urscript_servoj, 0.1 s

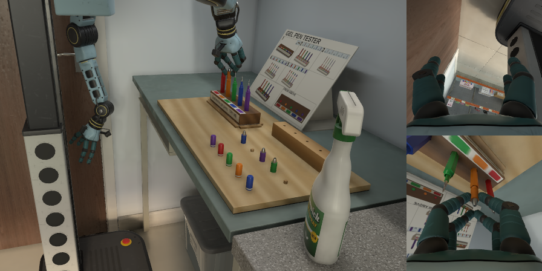R joints 77 41 -97 106 63 -56 -57, 501 -72 1064, 32 27 -91, -64 77 1, 9, tips 19 -12 130, 19 13 131, -19 5 130, -19 -6 130. L joints -13 22 -51 45 -147 49 -46, -20 283 643, -51 8 -86, 27 -93 -25, 112, tips 19 66 131, 19 -66 131, -19 -66 131, -19 66 131. Torso joints 898. Base. Camera 15 -1149 1323, 32 86 -40, 94 -32 5
servoj([1.3473, 0.7160, -1.6901, 1.8550, 1.0986, -0.9852, -0.9988]) # right
rq_move(235) # right
set_thumb([0.019, -0.012, 0.130]) # right
set_index([0.019, 0.013, 0.131]) # right
set_middle([-0.019, 0.005, 0.130]) # right
set_ring([-0.019, -0.006, 0.130]) # right
servoj([-0.2211, 0.3801, -0.8840, 0.7846, -2.5672, 0.8512, -0.7955]) # left
rq_move(0) # left
set_thumb([0.019, 0.066, 0.131]) # left
set_index([0.019, -0.066, 0.131]) # left
set_middle([-0.019, -0.066, 0.131]) # left
set_ring([-0.019, 0.066, 0.131]) # left
set_torso([0.898])
set_base([0.000, 0.000, 0.0000])

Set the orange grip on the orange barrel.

servoj([1.2991, 0.6012, -1.6507, 1.8608, 0.8619, -1.2753, -0.2781]) # right
rq_move(255) # right
set_thumb([0.019, -0.004, 0.128]) # right
set_index([0.019, 0.000, 0.126]) # right
set_middle([-0.019, -0.005, 0.125]) # right
set_ring([-0.019, 0.004, 0.125]) # right
servoj([-0.2210, 0.3805, -0.8838, 0.7851, -2.5666, 0.8521, -0.7960]) # left
set_base([0.000, 0.000, -0.0001])
